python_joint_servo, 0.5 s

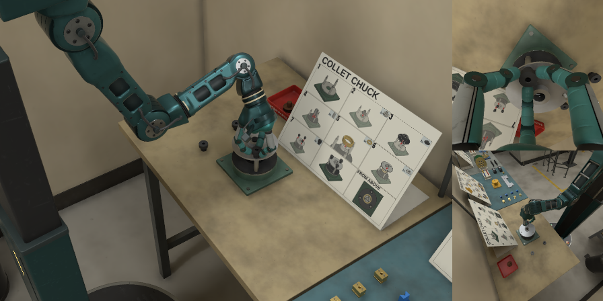R joints 4 16 91 -40 -98 -107, 475 -100 968, 1 0 -100, -5 100 0, 26, tips 0 -21 151, 19 11 153, -17 10 152. Torso joints 836. Base. Camera -266 -998 2101, 41 58 -70, 81 -59 -1
arm.servo_j([0.075, 0.288, 1.588, -0.702, -1.717, -1.862])
arm.gripper.move(0.026)
arm.move_thumb(0.000, -0.021, 0.151)
arm.move_index(0.019, 0.011, 0.153)
arm.move_middle(-0.017, 0.010, 0.152)
torso.move(0.836)
base.move(0.000, 0.000, 0.000)

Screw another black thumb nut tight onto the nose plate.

arm.servo_j([0.074, 0.292, 1.623, -0.707, -1.748, -1.887])
arm.gripper.move(0.033)
arm.move_thumb(0.000, -0.024, 0.152)
arm.move_index(0.022, 0.012, 0.152)
arm.move_middle(-0.021, 0.012, 0.152)
